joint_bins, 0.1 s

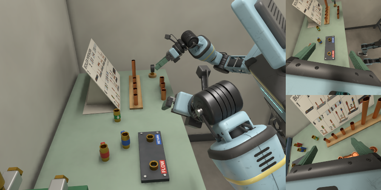R joints 59 63 4 119 -117 79 40, 558 -425 188, 77 12 -62, -9 -95 -29, 110. L joints 111 45 -37 102 110 -89 136, 514 168 310, 15 -75 -65, -94 10 -33, 110. Torso joints 302. Base. Camera 620 707 698, 2 -86 -52, -100 0 -3

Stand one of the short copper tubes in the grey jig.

135 126 114 125 121 123 129 255 128 128 128 128 128 128 128 255 128 128 128 128
